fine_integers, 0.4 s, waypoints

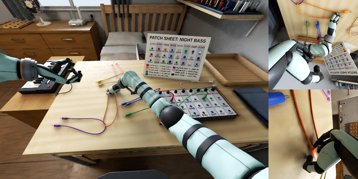R 616 113 800, 46 17 -87, -36 93 0, 12, tips 15 22 90, 14 57 91, 5 36 62. L 500 194 1092, 78 -62 2, 37 50 78, 12, tips 15 -22 90, 14 -57 92, 6 -37 62. Base. Head -3 38. Camera 173 -2 1318, 67 -4 -74, -5 -100 1
61565,11253,80042,-4811,25920,1229,1204,1453,2195,9024,1443,5691,9130,542,3628,6194,49993,19443,109238,10959,10945,1807,1237,1480,-2214,9029,1430,-5721,9151,559,-3702,6179,0,0,0,-466,6554

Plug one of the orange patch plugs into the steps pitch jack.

61589,11249,80051,-4655,25817,1291,503,1452,2696,9020,1444,5287,9117,542,3710,6125,49989,19493,109231,10966,10944,1812,1282,1541,-2177,9067,1470,-5789,9148,560,-3690,6137,12,92,9,-449,6553
